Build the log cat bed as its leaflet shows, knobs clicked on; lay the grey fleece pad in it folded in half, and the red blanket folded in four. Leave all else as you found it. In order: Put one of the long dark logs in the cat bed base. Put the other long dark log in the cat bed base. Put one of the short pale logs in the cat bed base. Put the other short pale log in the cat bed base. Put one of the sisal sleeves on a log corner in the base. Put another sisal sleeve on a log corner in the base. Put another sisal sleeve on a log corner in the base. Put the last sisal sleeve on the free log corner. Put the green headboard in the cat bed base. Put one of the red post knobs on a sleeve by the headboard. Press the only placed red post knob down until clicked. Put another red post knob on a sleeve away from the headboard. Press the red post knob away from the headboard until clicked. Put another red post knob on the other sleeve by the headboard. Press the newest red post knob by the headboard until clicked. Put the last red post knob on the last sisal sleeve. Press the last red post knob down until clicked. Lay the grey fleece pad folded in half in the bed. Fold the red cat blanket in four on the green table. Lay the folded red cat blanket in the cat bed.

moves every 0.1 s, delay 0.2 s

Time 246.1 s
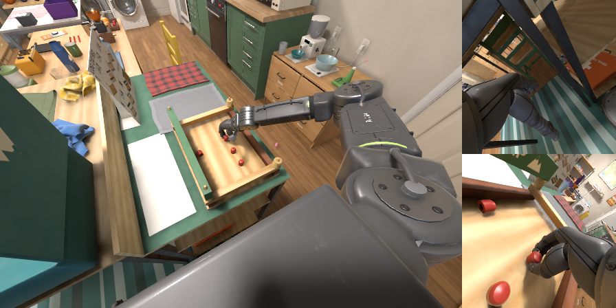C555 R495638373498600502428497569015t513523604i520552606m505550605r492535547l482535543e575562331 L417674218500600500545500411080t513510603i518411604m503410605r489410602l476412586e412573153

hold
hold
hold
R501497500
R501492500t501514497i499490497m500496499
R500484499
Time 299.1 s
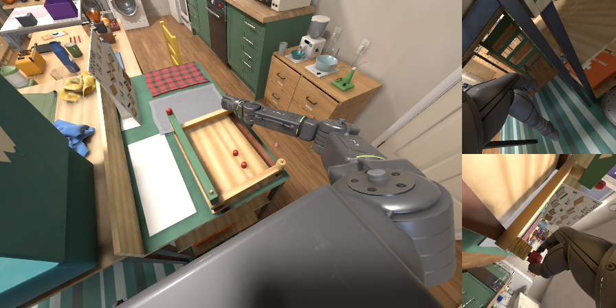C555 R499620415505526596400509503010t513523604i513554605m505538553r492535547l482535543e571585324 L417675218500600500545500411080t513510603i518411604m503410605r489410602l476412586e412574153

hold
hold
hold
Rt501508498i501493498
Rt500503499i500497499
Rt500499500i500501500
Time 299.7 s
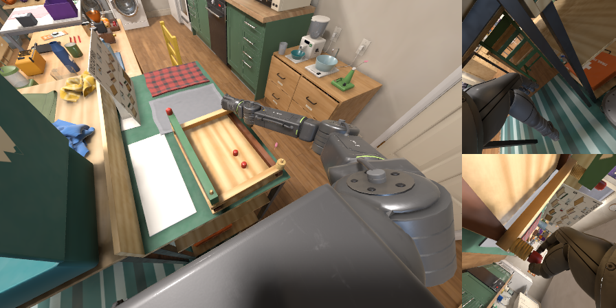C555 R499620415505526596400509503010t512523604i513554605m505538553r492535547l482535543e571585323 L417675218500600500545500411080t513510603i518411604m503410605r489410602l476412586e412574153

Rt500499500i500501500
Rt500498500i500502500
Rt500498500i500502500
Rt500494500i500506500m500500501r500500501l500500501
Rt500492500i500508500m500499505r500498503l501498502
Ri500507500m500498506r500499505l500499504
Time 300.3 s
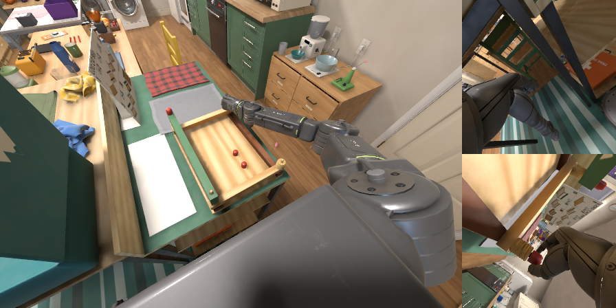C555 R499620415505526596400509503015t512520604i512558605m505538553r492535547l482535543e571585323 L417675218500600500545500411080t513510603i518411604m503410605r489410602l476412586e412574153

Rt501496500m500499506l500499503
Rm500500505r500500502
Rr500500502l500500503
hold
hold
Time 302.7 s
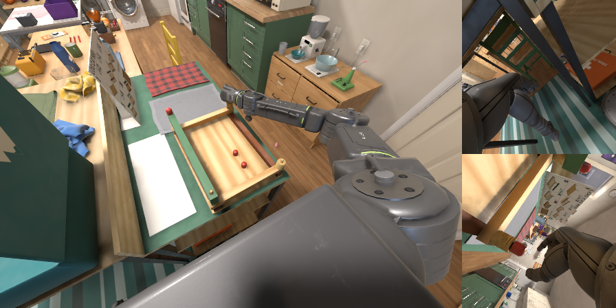C555 R499611416509535593400500509026t513513604i512566605m505536562r492534555l482533550e573578326 L417675218500600500545500411080t513510603i518411604m503410605r489410602l476412586e412574153

R501497500487509513500
R500497500487509513500
R500497500487509513500
R501497501488509513500
R501497501488509513500
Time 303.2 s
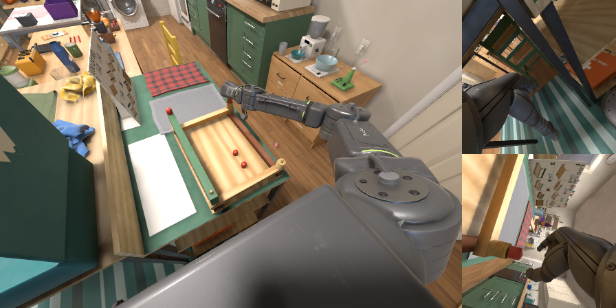C555 R499610416512553584404484524026t513513604i512566605m505536562r492534555l482533550e573575328 L417675218500600500545500411080t513510603i518411604m503410605r489410602l476412586e412574153

R501497501488509513500
R501497500488509513500
R501498500488509514500
R501497501488509514500
R502498501487509513500
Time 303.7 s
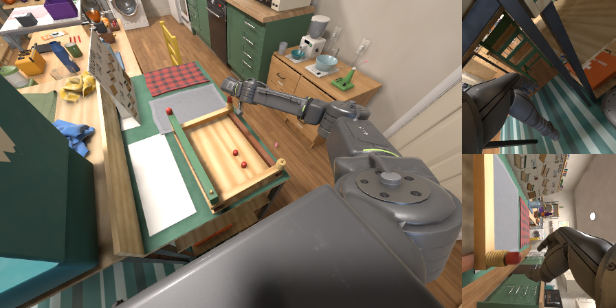C555 R499609416510570571413471540026t513513604i512566605m505536562r492534555l482533550e572574328 L417675218500600500545500411080t513510603i518411604m503410605r489410602l476412586e412574153

R502497501487509513500
R502497501488508513500
R502497501488509513500
R502498501488509513500
R501498501487509513500
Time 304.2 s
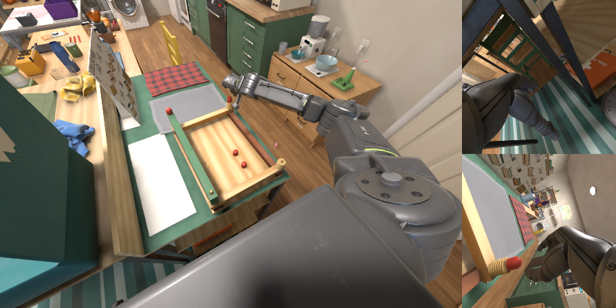C555 R500608416503583556426464557026t513513604i512566605m505536562r492534555l482533550e571573329 L417675218500600500545500411080t513510603i518411604m503410605r489410602l476412586e412574153

R501498501488509514500
R502498501488509513500
R502498501488509513500
R502498501488508512500
R502499501489507511500
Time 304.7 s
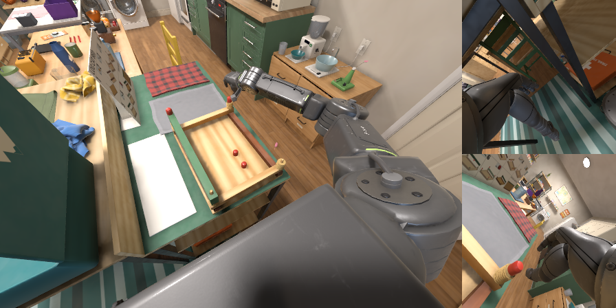C555 R500608416492591540442463573026t513513604i512566605m505536562r492534555l482533550e571573329 L417675218500600500545500411080t513510603i518411604m503410605r489410602l476412586e412574153

R501499500491506510500
R501499500493505508500
R501500499495504506500
R501500500497503504500
R501500499
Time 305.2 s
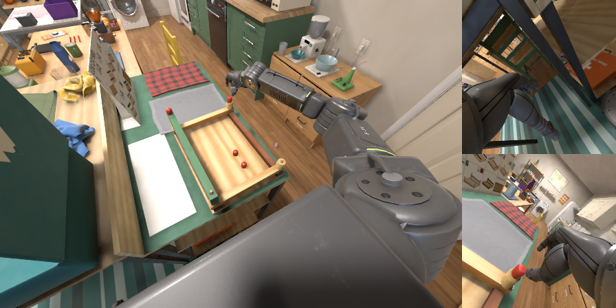C555 R500607416480594528456466583026t513513604i512566605m505536562r492534555l482533550e570573330 L417675218500600500545500411080t513510603i518411604m503410605r489410602l476412586e412574153

hold
hold
hold
Rt504502501i500504500m500500501
Rt523513499i501516499m499502515r500499506l500500501
Rt541532489i504534492m498523538r498505527l499500514
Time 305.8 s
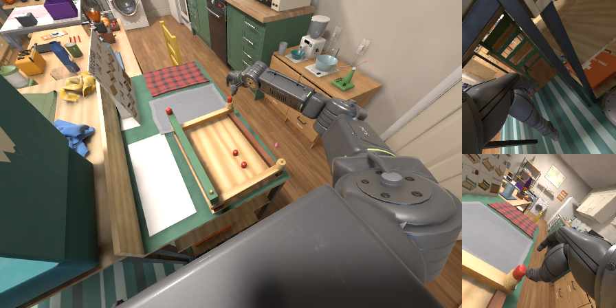C555 R500607416478594526459467585026t513513604i512566605m505536562r492534555l482533550e570573330 L417675218500600500545500411080t513510603i518411604m503410605r489410602l476412586e412574153

Rt540549474i506543483m498567537r495539545l494516533
Rt518556463i507535480m499584512r491580525l485553531
Rt495546467i507520484m500569485r493577502l484566510
Ri504509491r500546486l487549491
Rt495509493i501501500m500509491r501510494
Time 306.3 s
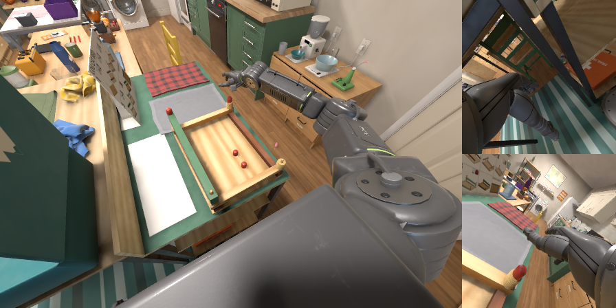C555 R500607416478594526459467585031t560568576i519614588m503610601r484590601l473565589e570573330 L417675218500600500545500411080t513510603i518411604m503410605r489410602l476412586e412574153

Rt497496503i495482515m500483511r501495504l499502497
Rt494482510i492453525m500439516r503464513l502483509
Rt483471510i493433518m501416487r506430496l510451505
Rt474463502i498441506m502433462r507430466l515440482
Rt476468496m501470461r504458458l512457465
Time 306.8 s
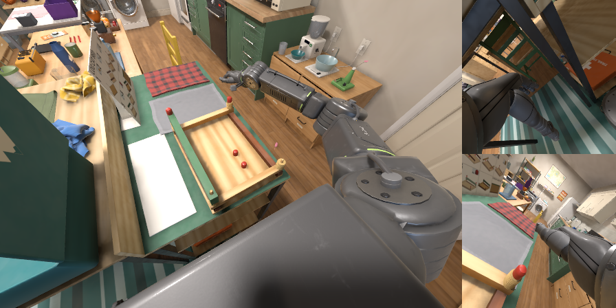C555 R500607416478594526459467585000t546574572i515589604m503586605r486591600l467587585e570573330 L417675218500600500545500411080t513510603i518411604m503410605r489410602l476412586e412574153

Rt484482495i501486497m501494481r502488472l508484470
Rt492491496i500496499m501499494l503497487
Rr500500495l501499495
R500502500t499499499m500500499r500501496l500500496
R500505500t499499499i500498500
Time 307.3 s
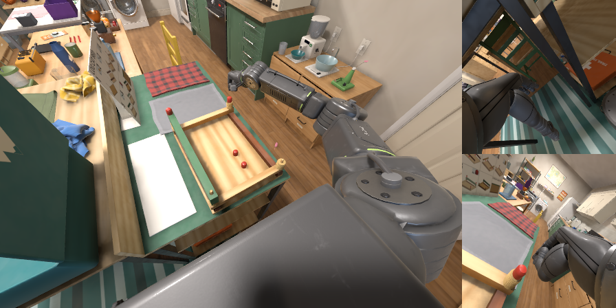C555 R500607416478594526459467585000t519539569i514542605m505537563r492533559l481532553e570573330 L417675218500600500545500411080t513510603i518411604m503410605r489410602l476412586e412574153

R500508499r500500499
R500510499
R500511499
R500512499
R501512499
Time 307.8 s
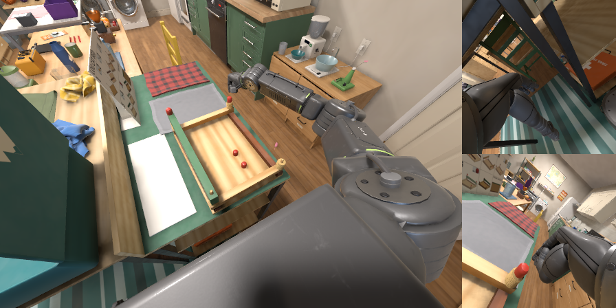C555 R500609417478594526459467585000t518537568i514540604m505537563r492534556l481532550e569574329 L417675218500600500545500411080t513510603i518411604m503410605r489410602l476412586e412574153

R500510500
R500507500500500501500
hold
R501502499
hold
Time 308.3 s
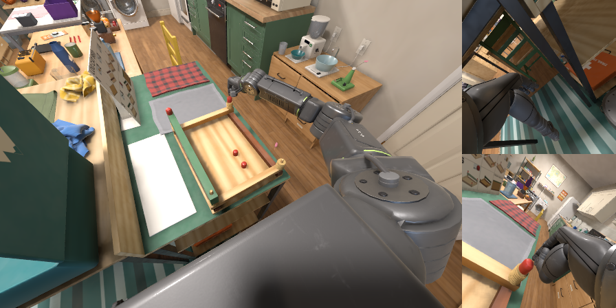C555 R500613417477594526459467585000t518537568i514540604m505537563r492534556l481532550e568576329 L417675218500600500545500411080t513510603i518411604m503410605r489410602l476412586e412574153

R501501499
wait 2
R500504499
R500506499
R500509499
R501509499
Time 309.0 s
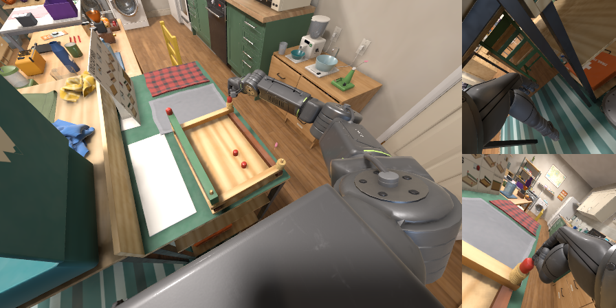C555 R500614417477594526460467585000t518537568i514540604m505537563r492534556l481532550e568576329 L417675218500600500545500411080t513510603i518411604m503410605r489410602l476412586e412574153

R501509499i500501500
R501511499i500501500
Ri500498500
R501510500499500499500
R500510501
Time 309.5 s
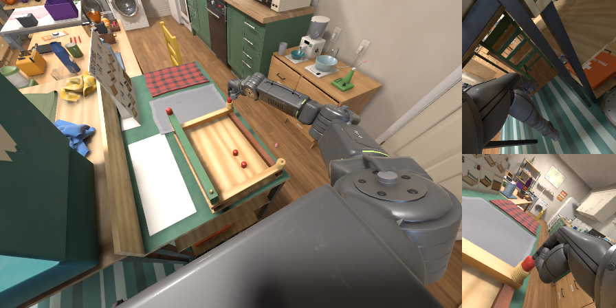C555 R500616417476594526460466585000t518537568i514543605m505537563r492534556l481532550e568577330 L417675219500600500545500411080t513510603i518411604m503410605r489410602l476412586e412574154

Ri501496499
Ri500497499
Ri501497499
R500504501i501496499
R500506501498500498500i500498499
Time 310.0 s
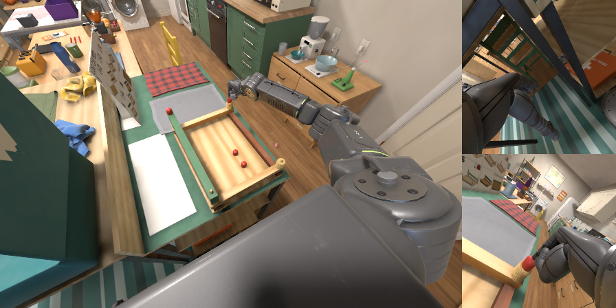C555 R500616417477594526460466585000t518537568i514541605m505537563r492534556l481532550e568577330 L417675219500600500545500411080t513510603i518411604m503410605r489410602l476412586e412574154

R500508501496500497500
R500507501495500495500i500498499
R500505501493500493500i500497499
R499503502491500491500
R499501503489500490500
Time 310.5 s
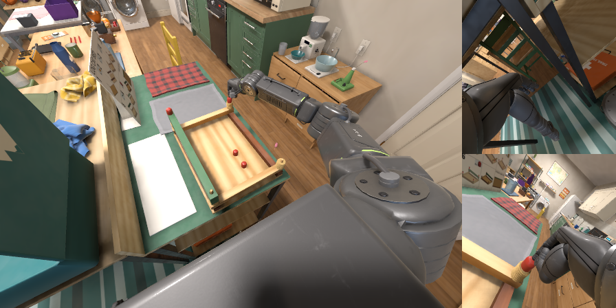C555 R500616417480595523459471586000t518537568i514541605m505537563r492534556l481532550e567576330 L417675219500600500545500411080t513510603i518411604m503410605r489410602l476412586e412574154

R499499502488500489500
R499498501489500490500
R499496501491500491500i500499499
R499496500494500494500
R499496500496500496500i500502501
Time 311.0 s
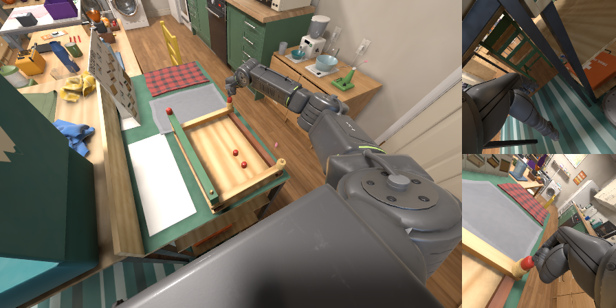C555 R500615417494600508456490589000t518537568i515538604m505537563r492534556l481532550e559572333 L417675218500600500545500411080t513510603i518411604m503410605r489410602l476412586e413574153

R500497500497500497500
R500499499
hold
hold
hold
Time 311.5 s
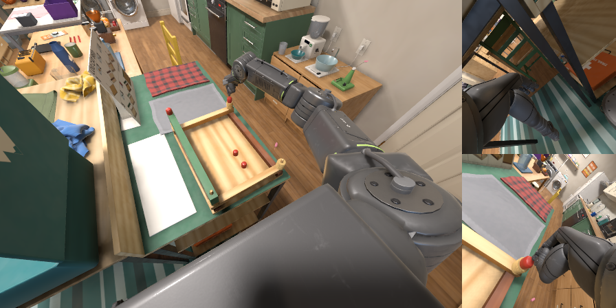C555 R499614417499600502455498590000t518537568i515540605m505537563r492534556l481532550e555569335 L417675218500600500545500411080t513510603i518411604m503410605r489410602l476412586e413574153

Ri500501500
Rt500500506i499508502m500500503
Rt498493525i499522504m499504519
Rt496472536i501539503m499521536
Rt495457528i503540498m500541536l501500500
Rt497461512i504528496m501547522
Rt499476500i504516496m501530506
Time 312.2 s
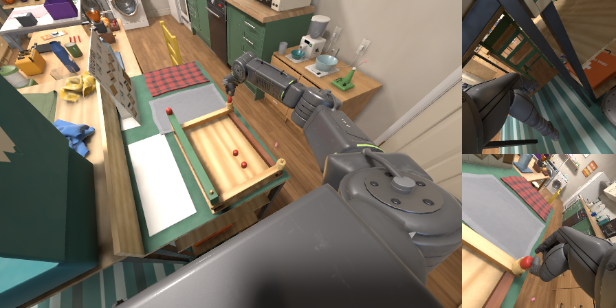C555 R499614417499600502455498590021t515523599i515567608m504547592r492534556l481532550e555569335 L417675218500600500545500411080t513510603i518411604m503410605r489410602l476412586e413574153

Rt500489498m501517500
Ri502506498m500507500
hold
Rt500509501i501497500m500492500
R501502499t500515501i501491500m500488500
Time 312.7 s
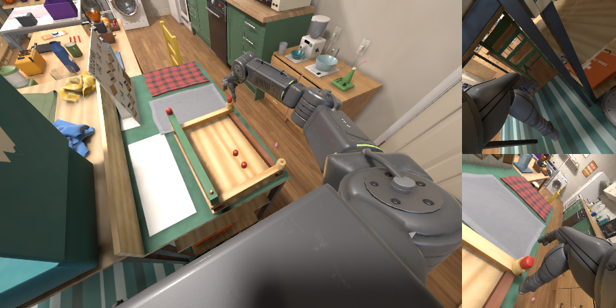C555 R499614417499600502455498590080t513490603i519586605m505589605r492534556l482532550e555569335 L417675218500600500545500411080t513510603i518411604m503410605r489410602l476412586e413574153

R501503499501500501500t500515501i500491500m500488500
R501504499t500513500i500494499m500488500
R501504499t500513500i500493499m500488500
R501504499t500507500i500490499m500488500
R501504499501500500500t500505500i500490500m500495500
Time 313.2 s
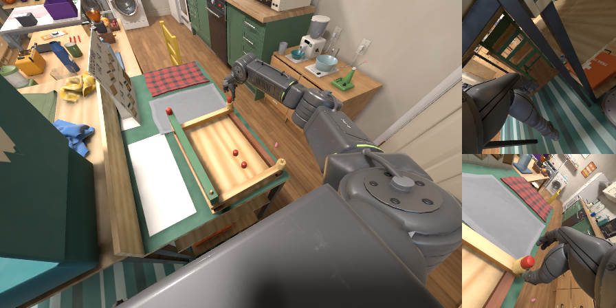C555 R499615417499600502456497590054t513508604i520575606m505573605r492534556l482532550e555570335 L417675218500600500545500411080t513510603i518411604m503410605r489410602l476412586e413574153

Rt500503500i500495500m500496500
Rt499500500i500499500m500499500
Rt500505499i500498499m500496499r500500499l500500499
Rt500499500i500499500m501500500r500500499l501500500
Rt500504500i500497500m500498500
Rt500499500i500499500m500500501r500500501l500500501
